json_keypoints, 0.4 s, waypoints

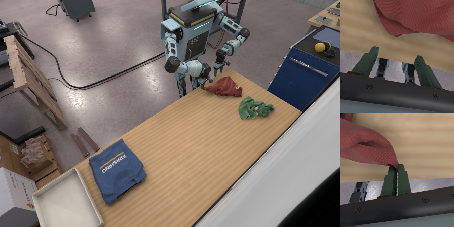R 364 -187 84, -1 -1 -100, 18 -98 1, 5. L 333 64 86, 8 1 -100, 0 -100 -1, 70. Base. Camera 1087 -1109 1207, -48 36 -80, 63 78 -3
{"right": {"points": [364.6, -186.0, 204.2, 361.6, -174.7, 84.2, 365.9, -198.9, 84.3]}, "left": {"points": [322.8, 63.1, 205.8, 332.6, 18.9, 85.9, 332.5, 108.9, 86.5]}, "base": [0.0, 0.0, 0.000]}

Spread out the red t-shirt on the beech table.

{"right": {"points": [368.9, -192.8, 223.5, 367.7, -183.3, 103.4, 371.2, -203.0, 103.5]}, "left": {"points": [323.1, 63.2, 205.8, 332.8, 18.9, 85.9, 332.9, 108.9, 86.5]}, "base": [-0.1, 0.1, 0.000]}
